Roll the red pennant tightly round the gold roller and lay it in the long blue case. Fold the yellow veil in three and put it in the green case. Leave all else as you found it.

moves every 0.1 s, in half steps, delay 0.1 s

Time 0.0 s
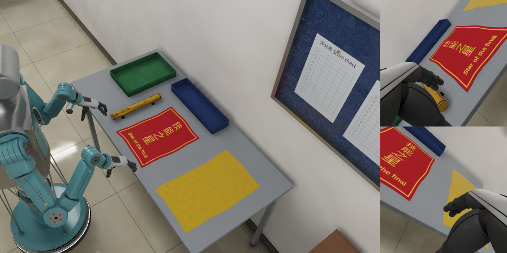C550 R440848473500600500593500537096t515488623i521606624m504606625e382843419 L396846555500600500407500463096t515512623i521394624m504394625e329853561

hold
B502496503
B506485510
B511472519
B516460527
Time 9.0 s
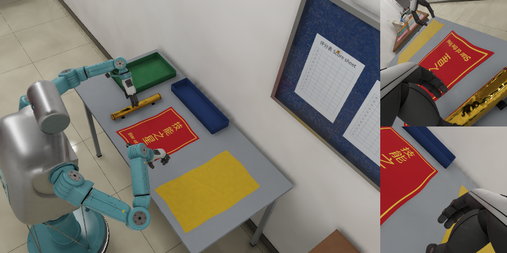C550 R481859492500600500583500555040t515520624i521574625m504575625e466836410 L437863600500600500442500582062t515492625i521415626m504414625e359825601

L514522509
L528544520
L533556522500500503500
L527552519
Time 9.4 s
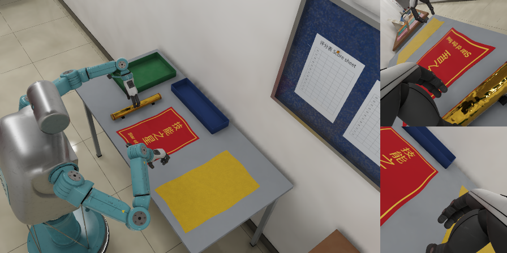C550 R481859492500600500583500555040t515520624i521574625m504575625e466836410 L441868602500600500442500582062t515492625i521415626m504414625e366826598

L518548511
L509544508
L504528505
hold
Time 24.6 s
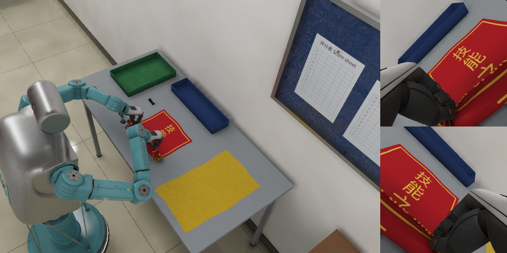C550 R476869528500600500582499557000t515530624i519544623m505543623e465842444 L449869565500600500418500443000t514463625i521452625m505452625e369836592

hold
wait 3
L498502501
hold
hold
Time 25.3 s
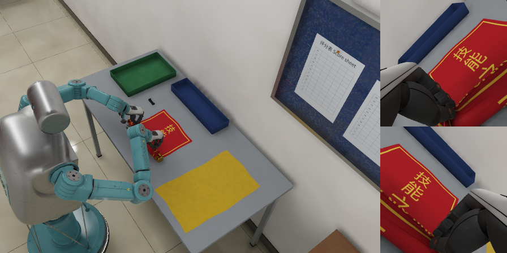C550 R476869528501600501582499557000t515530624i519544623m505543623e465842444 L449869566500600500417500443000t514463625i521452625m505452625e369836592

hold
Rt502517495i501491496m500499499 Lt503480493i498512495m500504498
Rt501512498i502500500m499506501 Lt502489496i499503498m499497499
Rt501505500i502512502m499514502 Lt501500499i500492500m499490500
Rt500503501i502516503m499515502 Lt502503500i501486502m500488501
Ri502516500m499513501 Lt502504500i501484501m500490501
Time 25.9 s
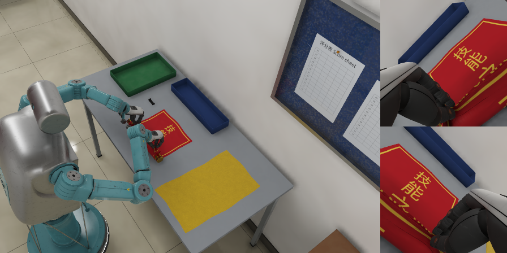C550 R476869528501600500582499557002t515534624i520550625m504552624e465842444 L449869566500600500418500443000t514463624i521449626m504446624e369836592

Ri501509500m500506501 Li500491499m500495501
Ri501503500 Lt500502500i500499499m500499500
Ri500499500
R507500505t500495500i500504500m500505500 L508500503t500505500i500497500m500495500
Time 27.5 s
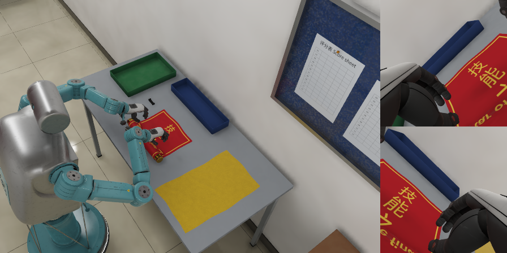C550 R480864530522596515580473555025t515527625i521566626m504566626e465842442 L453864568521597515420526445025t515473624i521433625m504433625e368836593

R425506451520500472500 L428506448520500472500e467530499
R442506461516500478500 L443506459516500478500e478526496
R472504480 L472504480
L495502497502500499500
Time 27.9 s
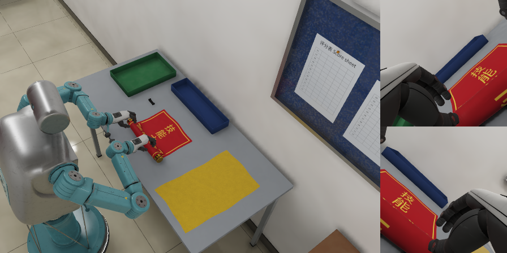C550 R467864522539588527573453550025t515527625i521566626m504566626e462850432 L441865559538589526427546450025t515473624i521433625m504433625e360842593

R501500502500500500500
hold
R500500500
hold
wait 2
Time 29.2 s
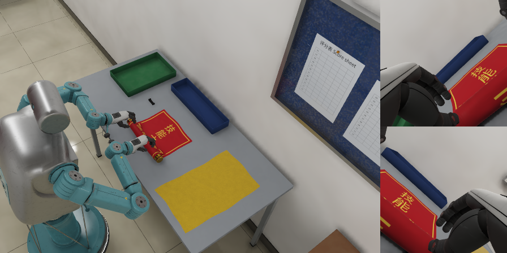C550 R467864522539588527573453550025t515527625i521566626m504566626e461850432 L441864560538589526427546450025t516473624i521433626m504433625e360843593

Lt547450469i504440480m500436493
Lt523441457i504453477m500430475
Lt499450460i502475482
Lt487469476i501489491
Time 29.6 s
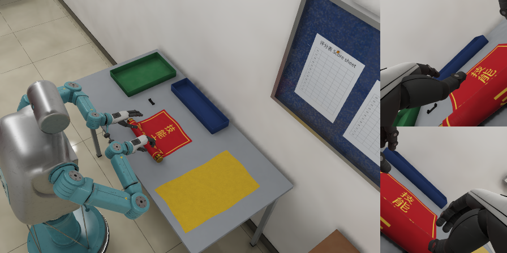C550 R467864522539588527573453550025t515527625i521566626m504566626e461850432 L441864560538589526427546450041t570427598i525372611m504371621e360843593

Lt489487491i501492492m500492492
Lt492496500i501494494
Rt505502500i500505500m500501500 Lt496499500
Rt528515497i501526500m500512503 Lt500500499
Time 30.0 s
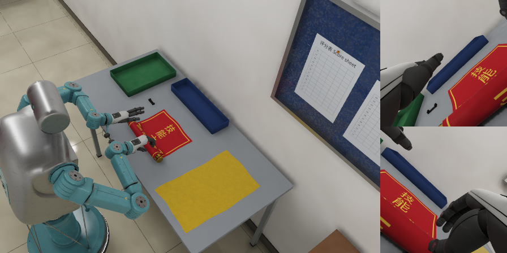C550 R467864522539588527573453550025t515527625i521566626m504566626e461850432 L441864560538589526427546450030t557397575i527357598m504347602e360843593

Rt547534484i503547494m499545502 Lt500500499
Rt547551468i505564477m500564492
Rt522559457m500570475
Rt497548462i502527481
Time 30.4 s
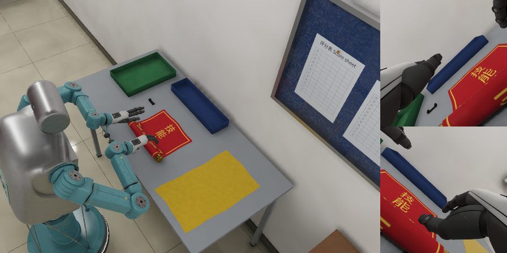C550 R467864522539588527573453550039t560555613i524611621m503606629e461850432 L441864560538589526427546450030t556396574i527356597m504347602e360843593

Rt486530476i501510491
Rt492510492i500508492m501508492
Rt494504499
R497524503508500501500t496501501 L500524494496500493500
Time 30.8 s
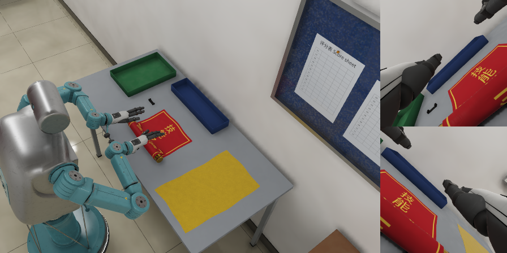C550 R467864522539588527573453550028t559602574i527640601m504651604e461850432 L441864560538589526427546450030t556396574i527356597m504347602e360843593

R490568504521500500500i500501499m500501499e474534464 L501568486492500478500
R483600504530498501500t498501499e462546453 L500600482489500472500
R481604506530498501500t500501499e458546457 L497604481488502471500
R486592505524498500500e461538470 L497592484490502477500
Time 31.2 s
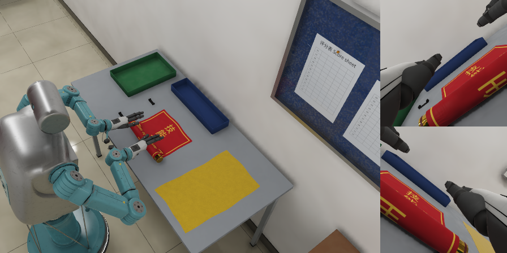C550 R465876523539584538573447544030t555603575i526644597m505654602e457856426 L441876557549585522433552448030t556396574i527356597m504347602e355850591

R489574502517498501500e471526482 L496574490495502486500
R486550496 L491550489496502493500
R476524484503500500500t501500500 L477524483
R464510473 L463510476
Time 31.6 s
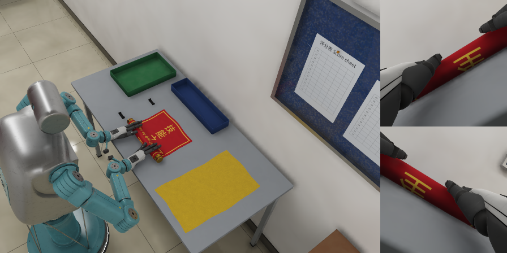C550 R462891524538579549572442537030t556604574i526644597m505655601e450862422 L441891554559579518439558446031t556396574i527356597m504346601e349857587

R459508472m500497503 L461508473e486510493
R461510473t497501500i500499501m499496504 L461510473m500503503e489510494
R461510473m499496505 L461510473i499502502m500504504e488510492
R484508488t499500500m499495506 L482508489m500504505
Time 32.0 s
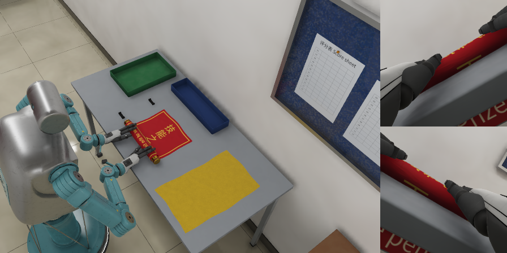C550 R455892519539578550572441537032t556604574i527645595m505656599e447864418 L433892549560578518440559446032t556396574i527355595m505344598e346859585

R524504516497500505500i500497503 L523504517497500505500i499504503m499505507
R557500538495500507500i500496504m499493508e528484526 L555500539495500507500i499504504
R566498546492500509500t501500500e535478534 L565498547495500510500m499506508
R566496546492500509500i500498503m499494507e530478535 L565498547494500511500i499502503
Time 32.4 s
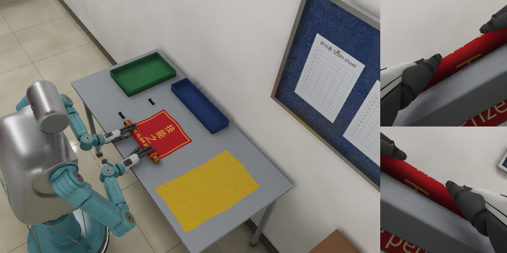C550 R459892522537579549573442537030t555604574i527643597m505655600e450863421 L438892552559579517439557446031t556396574i527357597m505344599e348857587

R566496546i500500501m499494507e526480533 L566498546494500508500i500499500m499507508
R568496544497500505500i500501499e525480534 L566500546495500507500
R569496546t501500500m499497503e522482534 L566500546i500499498m499506506
R569496546m499499501e519482537 L568500544t500500501
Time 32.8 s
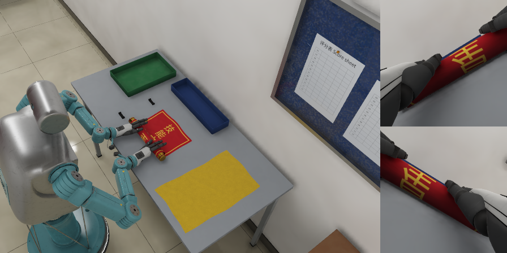C550 R472890531534581547575446539027t557604573i527642598m504650606e455859428 L451890561556582515437554444028t556396573i527357598m504349605e355853588

R568498544t499500501i500501499m500503497e516482539 L568498547t502501502m500499499
R568496544t497500502m501504496e514482541 L566498546t500501502m501496496
R568496544t499499502m501504496e513482542 L566498546t498501502m501495495
R568496544t498500502e511480543 L566500548t499501502
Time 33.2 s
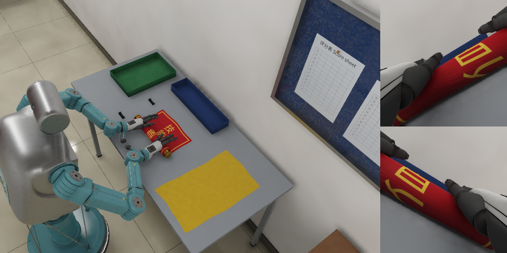C550 R484889539534582547575447539028t557604573i527643597m504651604e457856434 L463889569556582514436553444028t558397573i526357597m504350606e360850588

R568500544t498500501 L567502550t497500502i500500501
R568500544 L566504548t496499501
R569502543t499500500 L566504546t498499500e545484482
R556504534t498500500 L549494534e535482491
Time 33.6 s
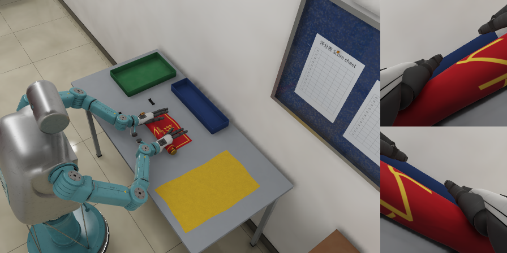C550 R498887549534582546575447539030t556603575i527644597m505654602e459852444 L476887579555582514436552444030t555397576i526357597m504346602e368847586

R531504518t499500500 L519478513e511484504
L487466488i500500499
L459468472t500500499
L438486459
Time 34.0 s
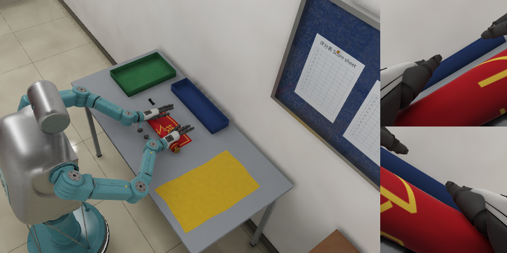C550 R505887553533582546575448539030t555604575i527644597m505654602e459849450 L481883582555583514436552444030t555396575i526357597m504346602e371843587

L425498451t501500499e456512517
Rt501500500 L419504443e457514514
L417508442e457518508
Rt501501499 L415510442i500500501e459520504
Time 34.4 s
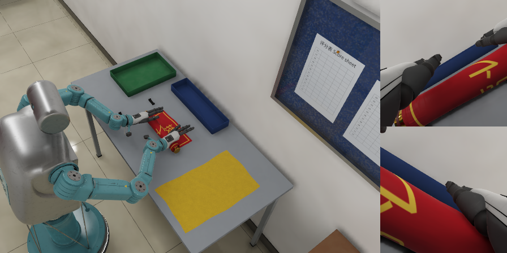C550 R505887553533582546575447539030t555604575i527644597m505654602e459849450 L464882570555582515436553444030t556396574i526357596m504346602e360847591

L415508442e462520502
L415508442e463522498
Rt501500500 L416508443e467524492
Rt501500500 L416508443e468526491
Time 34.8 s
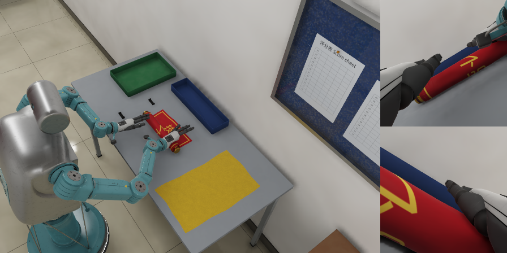C550 R505887553533582546575447539029t556604574i527644597m505654602e459849450 L448883560555582515436553444030t556396574i526357597m504346602e354850591

L416508440i500500499e471528485
Rt498500501 L435508456e478524487
L467504478e489512494
hold
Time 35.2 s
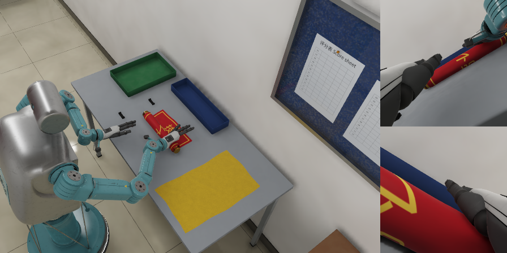C550 R505887553533582546575447539030t557604574i527644597m505654602e459849450 L431884549555582515436553444030t556396574i526357597m504346602e347855588

hold
Li500500501
hold
hold
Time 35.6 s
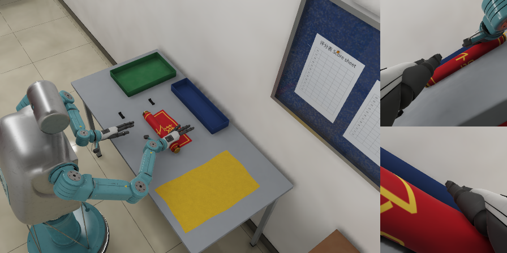C550 R505887553533582546575447539030t555604575i527644597m505654602e459849450 L430885548555582515436553444030t556396574i526357597m504346602e347856588

hold
R497506497 B501501500
R495506494 Li500500499 B503501500
R492506494 B506500500
R491506492 B507500500
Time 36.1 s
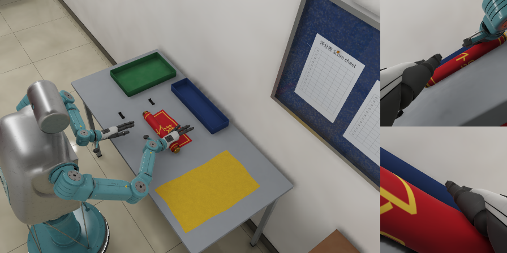C550 R504887553533582546575447539030t555604575i527644597m505654602e460850450 L430885548555582515436553444030t556396574i526357597m504346602e348856589

R488506489 B508500500
R484506488 B510500500
R483506486 B512500500
R481506487t500500499 Li500500501 B512500500
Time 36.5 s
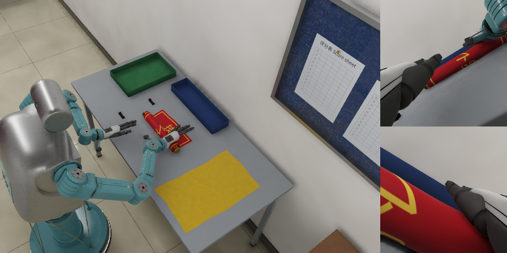C550 R505887553533582546575447539030t555604575i527644597m505654602e464851449 L434885551555582515436553444030t556396574i526357596m504346602e352856591

R478506484e500506482 B513500500
R476506481e500506482 B514500500
R474506483 B515500500
R473506481 B516500500
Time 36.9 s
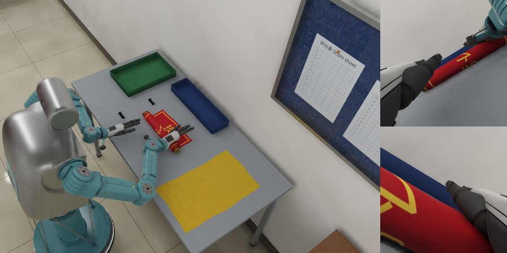C550 R505887553533582546575447539030t555604574i527644597m505654602e469852448 L439885554555582515436553444030t556396574i526357597m504346602e357856595

R473506481 Li500500499 B516500501
R474506483 B516500501
R471508482t500500501 B516500500
R471508482 B516500500
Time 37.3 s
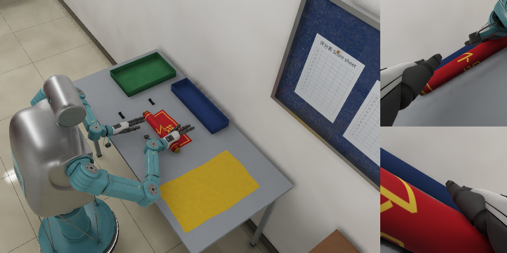C550 R505887554533582547575447539030t555604574i527644597m505654602e474854448 L445885558555582515436553444030t556396574i526357597m504346602e363856599

R473506481 B515500500
R474506483e497504484 Li500500501 B514500500
R476506484t499500500 B514500500
R478506484 B513500500
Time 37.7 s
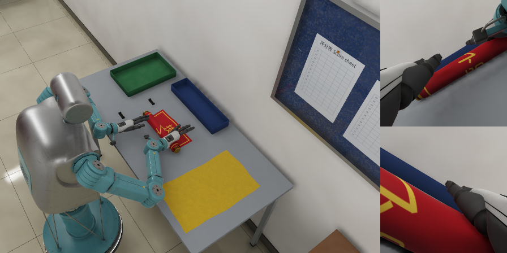C550 R505887554533582546575447539030t555604574i527644597m505654602e478855448 L450885561555582515436553444030t556396574i526357596m504346602e367856601

R480508486 B512500500
R481506487t499500500 B510500500
R485506489 Li500500499 B509500500
R486506491t498501500 B507500500
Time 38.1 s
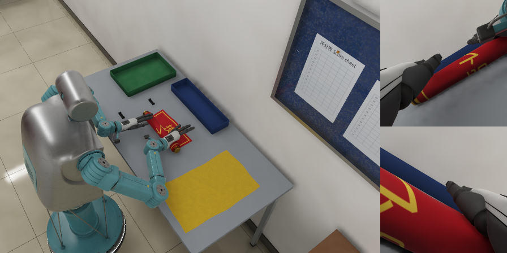C550 R505887554533582546575448539030t554604574i527644597m505654602e482856449 L455885564555582515436553444030t556396574i526357597m504346602e372856605

R489506494t497501500 B506500500
R492506494 B504500500
Rt498501499
B501500500
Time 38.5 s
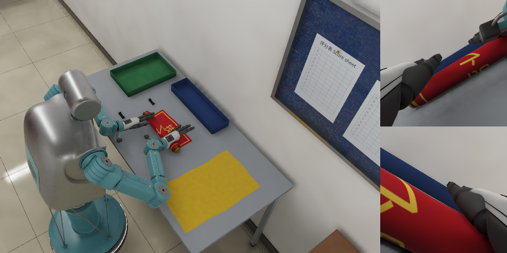C550 R505887554533582547575447539029t551605574i527644597m505654602e483857449 L457885566555582515436553444030t556396574i526357596m504346602e374856606

hold
Li500500501
hold
hold
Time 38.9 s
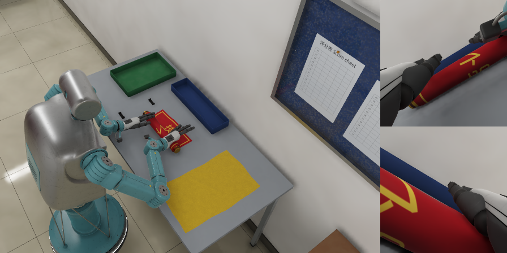C550 R505887554533582546575447539028t551606573i527644597m505654602e483857449 L457885566555582515436553444030t556396574i526357596m504346602e374856606

Rt500500501
hold
Rt500499501
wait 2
R500500500500500500500 L497518497503500495500
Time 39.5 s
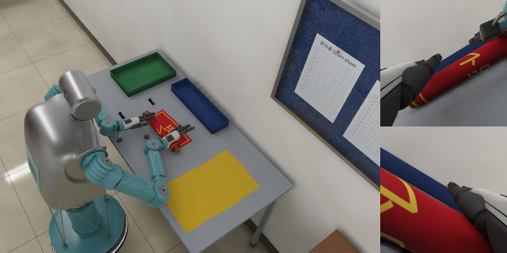C550 R505887554533582546575447539029t550605574i527644597m505654602e483857449 L457885566555582515436553444030t556396574i526357597m504346602e374856606

Rt499501500 L495534494505500490500
Rt498501500 L495538494505500493500
R500498500t499501500 L497532497503500495500i500500499
R492484494t501500500 L499520498
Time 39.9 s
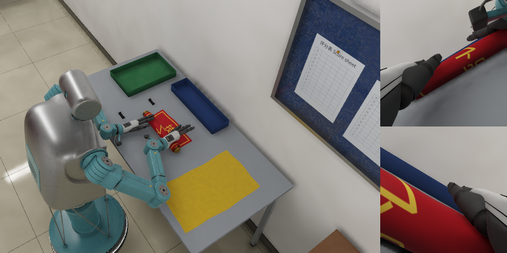C550 R505887554533582546576448539028t550605575i527644597m505654602e483857449 L456890565558579517439557445030t556396574i526357597m504346602e372858604

R480470486502500499500
R459476472503500497500t504499500 L499508498i500501502
R442494458502500496500t504499500e486512469 Lm499504504
R424512447502500496500t504499500e478520463 Li500502503m498505505
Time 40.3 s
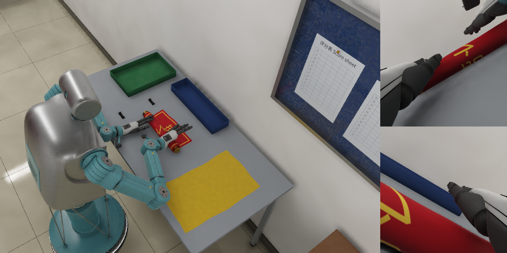C550 R501883551533582547575447539028t552605575i527644597m505654602e483857446 L456892565560578518440559446032t556396574i527355595m505343598e371859603

R417522442503500495500e470526460 Li500503504m498506507
R423528445t502499500e466528461 Lm498507507
R435528453502500496500e467524468 Li499504504m498507508
R454534469t501500500e473518478 Li499504504m498507508
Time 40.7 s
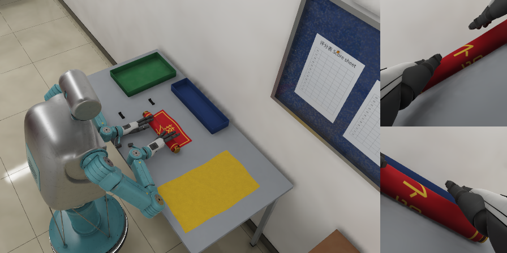C550 R484886539536580549573443538030t556604575i527644597m505654602e477862438 L456892565561577518440559446032t556396574i527355595m505344598e371859603

R476534484t499500500e482512489 L504506502i499504504m498507508
R514522509e501500504 L526506517497500505500m498507508e515488508
R546508531t501500500e517490520 L550504533m498508508e526480515
R562500544497500505500t499501500m499496504e525484529 L564500545494500508500i500503504m499507508e529474515
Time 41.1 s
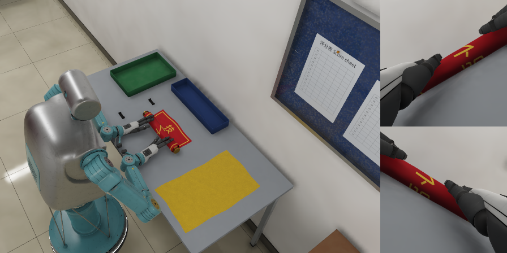C550 R479891536538578549572442537032t557603574i527645595m505656599e474864436 L458891566561577518440560446030t556396574i526356596m504346601e373859604

R566496546495500507500m499496505e526482533 L566498546492500509500m499506507e527474516
R566494546497500508500t501500500i499499502m498495505e526480533 L565498544494500508500e529474512
R566494546497500505500i500499501e525480534 L565498544495500507500i501500500e529478509
R566494546e519484534 L565498544i500498497m500502502e528480508
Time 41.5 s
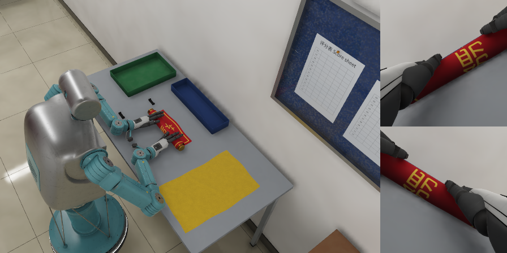C550 R492891545535581547574445539030t556604574i527644597m505654602e479861442 L471890575558580517438556445027t556396574i526359600m503350605e379854606

R565496544502500499500i500499500e515488532 L565498544500502500500m501501501e528484502
R562496544506500495500t498500500i500499500m500502498e510490533 L565496544503502495500m501499499e527488498
R562494544506500492500i500499500m501502498e509490535 L562496544505500490500i500499499m501496496e527492495
R564494543505500490500t498500501i500503496m501502498e507490536 L564494543506500492500t500501501m501496495e530492492
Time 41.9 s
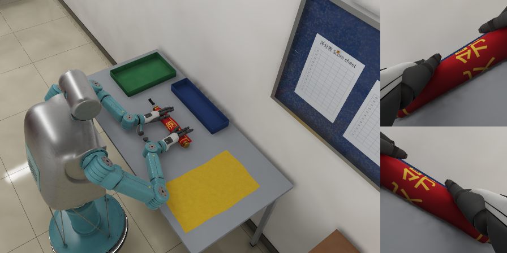C550 R506889554536580548573444538027t557604574i526640601m504651604e482858449 L485889584558580517438557445027t555396573i526357597m504351607e384850607

R562492544506500492500t499500501e507490539 L565492544505500493500t500501502e533490492
R562492544e507486542 L565492544m500498498e535488491
R564494545e508482546 L564494545e538486488
R565496544498500501500t500500501 L565496547e542484487
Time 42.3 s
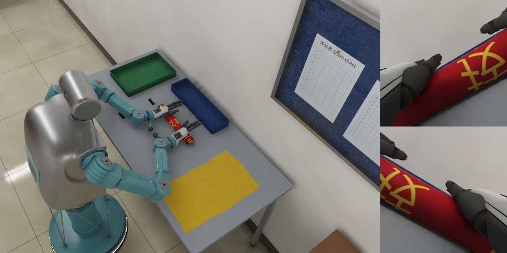C550 R521887564540576551571439536028t555604574i526640601m504653602e485854459 L500887595562576519441561447030t556397575i527357597m504347602e393847605

R562498541497500503500 L561494542498500504500e542480487
R541500525 L536476527e526476499
L509452511498500504500t500499500
Rt501500500 L490440498498500510500t500499499
